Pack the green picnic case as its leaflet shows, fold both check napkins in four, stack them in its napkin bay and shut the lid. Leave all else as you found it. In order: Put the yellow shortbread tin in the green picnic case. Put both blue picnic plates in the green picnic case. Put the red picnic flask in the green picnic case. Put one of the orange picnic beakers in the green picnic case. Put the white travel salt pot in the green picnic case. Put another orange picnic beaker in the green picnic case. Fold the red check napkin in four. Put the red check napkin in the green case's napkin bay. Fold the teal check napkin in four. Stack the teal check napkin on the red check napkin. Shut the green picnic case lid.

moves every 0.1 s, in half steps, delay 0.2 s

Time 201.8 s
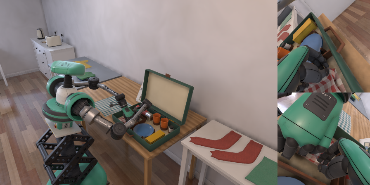C528 R494738572495600497437500578001t515536624i524551626m505552624r490542558l478541552e465704493 L477737560504600503437500577000t517456623i523442624m506447626r490458558l478459552e398680632

Rt500495501i500505500r500500502l500500502 Lt500506500i500498500m500496500r500500502l500500502
Rm500500501r500500502l500500502 Lt500501500r500500502
R498496501m500499500r500500502 L499496503m500501500
R494480505r500500502 L495482507l501500501e495502509
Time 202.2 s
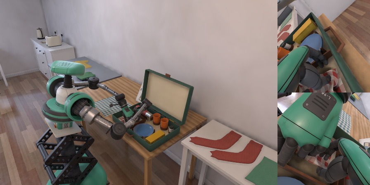C528 R494737572495600497437500578027t515526624i524569626m506568625r490541563l479539558e465704493 L477737560504600503437500577027t515474624i524432626m506432625r490460564l478461557e398680632

R489468510 L492468511e492506515
R493482508r500499501 L493482508e494510510
R499508503 L498508501l500500501
R505530496 L504530494
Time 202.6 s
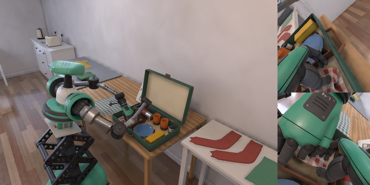C528 R493735573496600497437500578027t515526625i524568626m506567625r490541565l478539560e465703493 L477735560504600503437500577026t515474624i524433625m506433625r490460566l479461559e397680633

R505538493 L507536492
R504526494 L505524496
L502508499
hold
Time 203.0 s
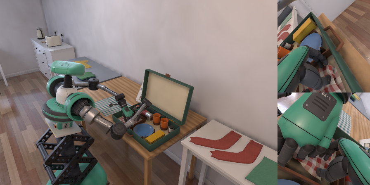C528 R493739573495600497437500578027t515526625i524568626m506567625r490540566l478539560e465704493 L477738560504600503437500577026t515474624i524433625m506433625r490460566l479461560e397684632

hold
R500482500 L499482498
R500462500 L499464498
R499450498 L498450501
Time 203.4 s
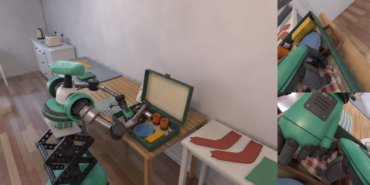C528 R493740573496600497437500578027t515526625i524568626m506567625r490540566l478539560e464705493 L477739560504600503437500577026t515474624i524432625m506433625r490460566l479461560e397684632

R499448498 L498448501
R500450500 L500450500
R500452500500502500500t500498500i500502500m500502500 L498452501500498500500t500503500i500497500m500496500e500470504
R498458501500514500500t500493500i500507500m500508500 L486458511500484500500t500509500i500492500m500491500
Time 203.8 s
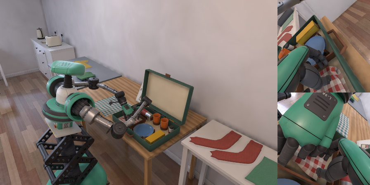C528 R493731573496600497437500578027t515526625i524568626m506567625r490540566l478539560e466702493 L477731560504600503437500577026t515474624i524432625m506433625r490460566l479461560e397681633

R495460504499528498500t500492500i500508500m500509500 L471462523500470500500i500492500
R491468509499536498500 L458470538498464501500
R489472514502538499500 L451474551498464501500
R485478520502538499500 L448480563498462501500
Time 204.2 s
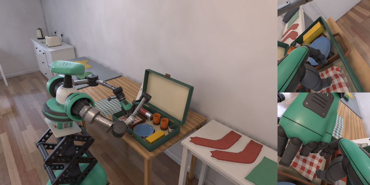C528 R494723573496600497442500582035t515522625i524572626m506572625r490540566l478539560e466700492 L475722562504600504431500572037t515479624i524427625m506427625r490460566l479461560e396674637

R480484528500538500500 L444484572499462503500e447476564
R477488531500536500500e498494487 L439488581499462503500e438478564
R475492535501536497500 L438492588499464503500e431486563
R473494536501534497500 L439498590501466502500e424492559
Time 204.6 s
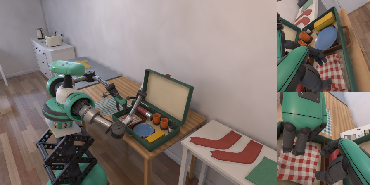C528 R491717577496600498467501594043t515518625i524576626m506576625r490540566l478539560e465699488 L465717573504600503414502551044t515483624i524424625m506424625r490460566l479461560e386669650

R469500537502532499500 L440502592501468502500e422498554
R470502539502532499500 L443504592501468502500e417500549
R469506542500532500500 L444506596499468503500e411502546
R469506542500530500500 L446506595499470503500e409502538
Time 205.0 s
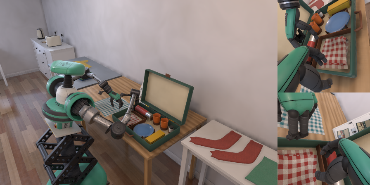C528 R485716585497600499495501600043t515518625i524576626m506576625r490540566l478539560e465698488 L451716593503600503403502525044t515483624i524424625m506424625r490460566l479461560e370667663

R467508543499530498500 L447508597499470503500e409504529
R466508543501530497500 L449510596501470502500e409506522
R465510546502530499500 L451512595500470500500e408508516
R465512546500530500500 L453514596500472500500e410508511
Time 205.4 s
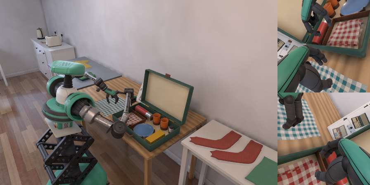C528 R479718594497600499517502598043t515518625i524576626m506576625r490540566l478539560e466701493 L439717613502600502400502502044t515483624i524424625m506424625r490460566l479461560e351668671

R464514549500530500500 L454514598499470503500e411508505
R463514552501530497500 L457514599499470503500e415508499
R461512552501530497500 L459512598500468500500e423504493
R458516551499532498500 L461516599500466500500
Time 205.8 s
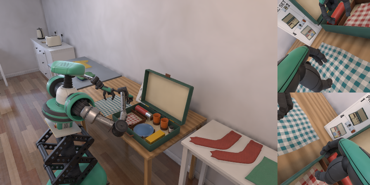C528 R472720602498600499536501593043t515518625i524576626m506576625r490540566l478539560e467705503 L430720630501600502401502484044t515483624i524424625m506424625r490460566l479461560e331670673

R457518554500534500500 L466516599498466501500
R458518556502534499500 L472518598498466501500
R460516555501534497500 L479518593499466503500
R462514550499532498500 L486514580501468502500
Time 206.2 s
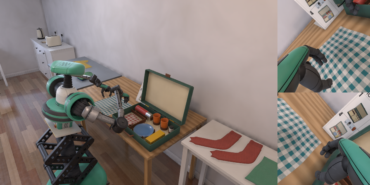C528 R463724615499600500559501581043t515518625i524576626m506576625r490540566l478539560e465709518 L420723654501600500409501458044t515483624i524424625m506424625r490460566l479461560e316671671

R468512540499526498500 L493510563500474500500
R480508523500516500500 L497506535500484500500
L499502512
hold
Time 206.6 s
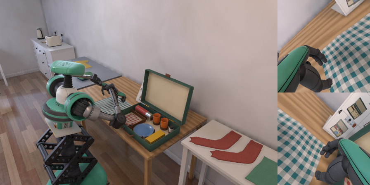C528 R455727625500600500576500565043t515518625i524576626m506576625r490540566l478539560e460712533 L416727671500600500421500439044t515483624i524424625m506424625r490460566l479461560e312672670

hold
hold
hold
R493524495500502500500 L497524499500502500500
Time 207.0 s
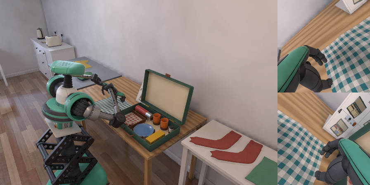C528 R454727626500600500578500563043t515518625i524576626m506576625r490540566l478539560e460712535 L416727672500600500423500437044t515483624i524424625m506424625r490460566l479461560e312673670

R485546492500504500500 L496548500500504500500
R484554490e493518481 L494554501
R488544493500502500500 L496544500
R494538496 L497536499502502499500
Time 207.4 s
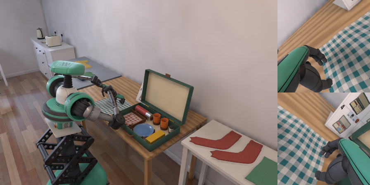C528 R452733625500600500579500562043t515518625i524576626m506576625r490540566l478539560e458714533 L415734673500600500422499438044t515483624i524424625m506424625r490460566l479461560e312674670

R497532499 L499530498e503502501
R500530500 L500528500e501500502
R500526500 L500526500
R499518498 L500518500
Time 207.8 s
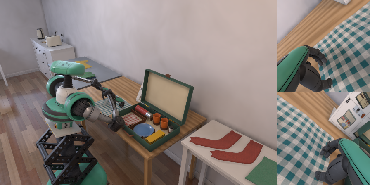C528 R451741624500600500579500561043t515518625i524576626m506576625r490540566l478539560e457717531 L415741673500600500421500439044t515483624i524424625m506424625r490460566l479461560e312676670

R499508498
hold
L500506500498500501500
Ri499500499
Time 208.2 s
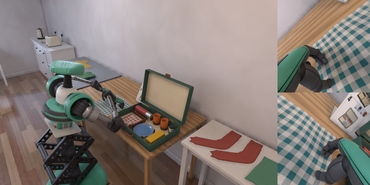C528 R451743624500600500579500561043t515518625i524576626m506576625r490540566l478539560e457718530 L415743673500600501421500439044t514483624i524424625m506424625r490460566l479461560e313676670

Rt500498499 Lt501499500
Rt500504500i500496500m500497500 Lt501497500i500502500m500502500
Rt500505500m500495500 Lt501495500i500505500m500504500
R500506500t500504500 L500508500
Rt500505500i500495500m500495500 Lt500495500i500504500m500504500
